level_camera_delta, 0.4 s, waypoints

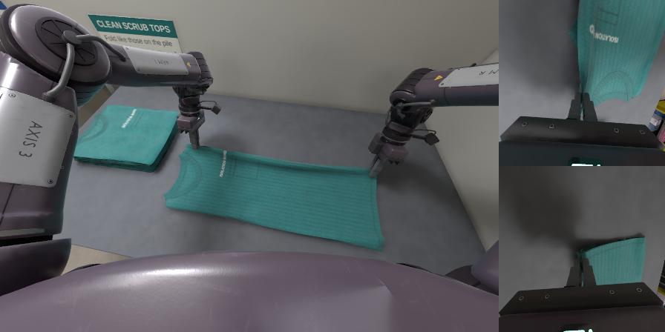R 409 513 301, -6 94 -34, -18 -35 -92, 4. L -199 513 418, -6 94 -34, -18 -35 -92, 4. Base. Head 0 57. Camera 567, 0 84 54, 100 0 0

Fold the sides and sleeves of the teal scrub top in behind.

R504521518501500500496 L504521518501500500496 B500500500
